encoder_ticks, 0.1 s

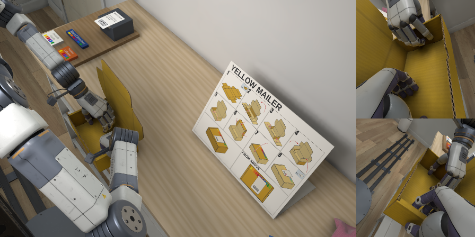R joints 20 53 -67 114 61 -43 -39, 302 -129 893, 0 -3 -100, 6 100 -3, 3, tips 20 36 123, 28 54 124, 4 55 123, -12 56 120, -27 55 109. L joints 40 41 -95 110 24 -36 24, 334 39 877, 0 0 -100, -41 91 0, 48, tips 15 -17 124, 21 -82 125, 4 -78 125, -13 -82 122, -27 -84 109. Torso joints 899. Base. Camera 72 -798 1907, 38 51 -77, 80 -60 0
2274,2650,1282,3347,2740,1555,1610,3,20,36,123,28,54,124,4,55,123,-12,56,120,-27,55,109,2506,2509,962,3295,2323,1641,2323,48,15,-17,124,21,-82,125,4,-78,125,-13,-82,122,-27,-84,109,899,0,0,2048

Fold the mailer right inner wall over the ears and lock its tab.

2272,2649,1282,3347,2737,1555,1611,0,19,36,123,27,54,124,4,56,123,-12,57,120,-27,55,109,2505,2505,955,3281,2328,1638,2319,53,15,-14,124,21,-81,125,4,-81,126,-13,-82,122,-28,-84,109,898,0,0,2048
